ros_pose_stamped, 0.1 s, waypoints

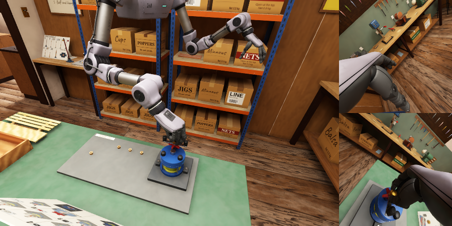R 436 -356 164, 8 1 -100, 98 16 8, 13, tips 15 32 124, 22 60 125, 5 59 125, -11 40 64, -27 38 58. L 530 326 354, 0 0 -100, -100 0 0, 96, tips 15 12 123, 26 -105 124, 5 -106 125, -16 -106 122, -40 -102 103. Base. Camera 679 -793 612, -45 71 -55, 83 55 4
right_pose: {position: {x: 0.4361, y: -0.3561, z: 0.1638}, orientation: {x: 0.647, y: 0.761, z: 0.030, w: 0.029}}
right_gripper: {position: 0.0129}
right_thumb: {thumb_x: 0.0148, thumb_y: 0.0321, thumb_z: 0.1243}
right_index: {index_x: 0.0216, index_y: 0.0604, index_z: 0.1251}
right_middle: {middle_x: 0.0050, middle_y: 0.0594, middle_z: 0.1248}
right_ring: {ring_x: -0.0114, ring_y: 0.0402, ring_z: 0.0642}
right_little: {little_x: -0.0271, little_y: 0.0378, little_z: 0.0576}
left_pose: {position: {x: 0.5302, y: 0.3256, z: 0.3538}, orientation: {x: 0.707, y: -0.707, z: 0.000, w: 0.000}}
left_gripper: {position: 0.0960}
left_thumb: {thumb_x: 0.0150, thumb_y: 0.0120, thumb_z: 0.1231}
left_index: {index_x: 0.0259, index_y: -0.1054, index_z: 0.1244}
left_middle: {middle_x: 0.0050, middle_y: -0.1062, middle_z: 0.1253}
left_ring: {ring_x: -0.0161, ring_y: -0.1063, ring_z: 0.1217}
left_little: {little_x: -0.0397, little_y: -0.1020, little_z: 0.1032}
base: {forward: 0.0000, left: 0.0000, turn_left: 0.000}

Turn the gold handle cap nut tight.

right_pose: {position: {x: 0.4367, y: -0.3555, z: 0.1645}, orientation: {x: 0.692, y: 0.720, z: 0.032, w: 0.032}}
right_gripper: {position: 0.0000}
right_thumb: {thumb_x: 0.0188, thumb_y: 0.0631, thumb_z: 0.1103}
right_index: {index_x: 0.0206, index_y: 0.0454, index_z: 0.1191}
right_middle: {middle_x: 0.0050, middle_y: 0.0464, middle_z: 0.1178}
right_ring: {ring_x: -0.0114, ring_y: 0.0402, ring_z: 0.0612}
right_little: {little_x: -0.0269, little_y: 0.0372, little_z: 0.0563}
left_pose: {position: {x: 0.5308, y: 0.3257, z: 0.3547}, orientation: {x: 0.707, y: -0.707, z: 0.001, w: 0.000}}
base: {forward: 0.0003, left: 0.0000, turn_left: 0.000}
